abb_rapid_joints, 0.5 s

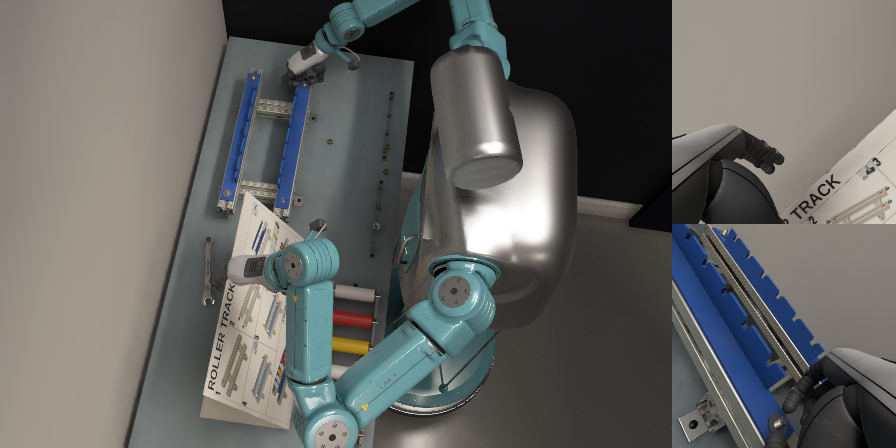R joints 44 84 -68 106 68 -26 10, 430 -409 859, 0 -1 -100, 94 35 0, 12, tips 18 27 107, 18 65 108, 6 44 66. L joints 70 49 -32 134 64 -115 59, 419 236 1142, 0 0 -100, -100 0 0, 96, tips 15 12 123, 21 -106 124, 4 -106 125. Torso joints 329. Base. Camera 262 657 2365, 2 -42 -91, -99 -14 4
T_ROB_R: MoveAbsJ [44.1,83.6,-68.0,106.3,68.5,-26.4,9.8], vmax, fine, tool0;
T_ROB_R: g_MoveTo 12.2;
T_ROB_R: Set_thumb [17.6,27.3,107.3];
T_ROB_R: Set_index [17.6,64.9,107.9];
T_ROB_R: Set_middle [6.5,43.9,66.0];
T_ROB_L: MoveAbsJ [70.4,49.3,-32.2,134.5,64.2,-115.2,59.4], vmax, fine, tool0;
T_ROB_L: g_MoveTo 96.0;
T_ROB_L: Set_thumb [15.2,12.0,123.1];
T_ROB_L: Set_index [21.2,-105.7,124.2];
T_ROB_L: Set_middle [4.1,-106.2,125.3];
Set_torso [329.1];
Set_base [0.0,0.0,0.0];

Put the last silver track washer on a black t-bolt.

T_ROB_R: g_MoveTo 17.0;
T_ROB_R: Set_thumb [17.4,24.4,106.6];
T_ROB_R: Set_index [17.1,68.9,107.8];
T_ROB_R: Set_middle [6.5,43.5,73.2];
Set_base [-0.2,-0.2,0.0];
